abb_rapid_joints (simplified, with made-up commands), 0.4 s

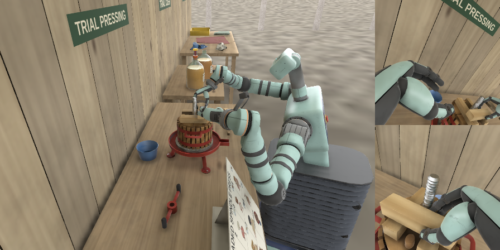R joints 109 25 -46 83 93 -88 94, 571 160 292, -16 49 -85, 94 34 2, 27, tips 14 15 104, 21 54 106, 6 54 106. L joints 22 75 69 100 143 -109 101, 416 453 431, 33 -89 -31, -94 -35 0, 34, tips 13 -15 105, 20 -62 105, 6 -63 105. Torso joints 98. Base. Camera 160 1216 816, 36 -80 -48, -91 -41 -2
T_ROB_R: MoveAbsJ [109.1,25.0,-45.7,82.9,92.7,-88.0,94.2], v10, fine, tool0;
T_ROB_R: g_MoveTo 26.8;
T_ROB_R: Set_thumb [13.7,14.6,104.4];
T_ROB_R: Set_index [21.1,54.2,106.0];
T_ROB_R: Set_middle [5.9,53.8,105.7];
T_ROB_L: MoveAbsJ [22.4,75.0,69.2,99.8,143.4,-108.5,100.8], v10, fine, tool0;
T_ROB_L: g_MoveTo 34.4;
T_ROB_L: Set_thumb [12.9,-15.4,104.6];
T_ROB_L: Set_index [20.2,-62.3,105.5];
T_ROB_L: Set_middle [5.8,-62.6,105.3];
Set_torso [97.9];
Set_base [0.0,0.0,0.0];

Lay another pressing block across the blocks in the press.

T_ROB_R: MoveAbsJ [109.5,25.0,-45.6,82.7,93.1,-88.3,94.2], v20, fine, tool0;
T_ROB_R: g_MoveTo 35.3;
T_ROB_R: Set_thumb [13.6,9.3,104.5];
T_ROB_R: Set_index [21.1,62.3,106.0];
T_ROB_R: Set_middle [6.0,62.2,105.7];
T_ROB_L: Set_thumb [13.0,-15.5,104.6];
T_ROB_L: Set_index [20.4,-62.6,105.6];
T_ROB_L: Set_middle [5.8,-62.5,105.4];
